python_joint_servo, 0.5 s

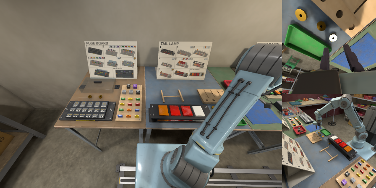R joints 33 33 -27 97 0 65 -135, 383 -402 76, 0 1 -100, 78 -63 -1, 35. Torso joints 431. Base. Camera 18 186 575, 66 1 -76, 2 -100 0
arm.servo_j([0.569, 0.567, -0.477, 1.696, 0.005, 1.131, -2.363])
arm.gripper.move(0.035)
torso.move(0.431)
base.move(0.000, 0.000, 0.000)

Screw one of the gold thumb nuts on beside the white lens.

arm.servo_j([0.582, 0.639, -0.446, 1.761, 0.104, 0.964, -2.348])
